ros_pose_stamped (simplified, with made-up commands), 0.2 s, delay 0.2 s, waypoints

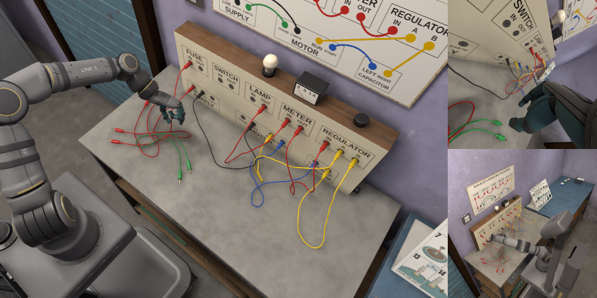R 484 21 961, -16 -21 -97, 44 -89 12, 15, tips 12 20 104, 13 59 105, 6 36 62. Base. Camera 144 -451 1739, 39 32 -86, 62 -78 0
pose: {position: {x: 0.4845, y: 0.0209, z: 0.9607}, orientation: {x: 0.967, y: 0.217, z: -0.101, w: 0.085}}
gripper: {position: 0.0149}
thumb: {thumb_x: 0.0123, thumb_y: 0.0200, thumb_z: 0.1045}
index: {index_x: 0.0129, index_y: 0.0588, index_z: 0.1053}
middle: {middle_x: 0.0057, middle_y: 0.0362, middle_z: 0.0617}
base: {forward: 0.0000, left: 0.0000, turn_left: 0.000}

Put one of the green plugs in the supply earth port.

pose: {position: {x: 0.4138, y: -0.0367, z: 0.8964}, orientation: {x: 0.888, y: 0.314, z: -0.314, w: 0.120}}
thumb: {thumb_x: 0.0111, thumb_y: 0.0201, thumb_z: 0.1046}
index: {index_x: 0.0126, index_y: 0.0593, index_z: 0.1053}
middle: {middle_x: 0.0057, middle_y: 0.0363, middle_z: 0.0619}
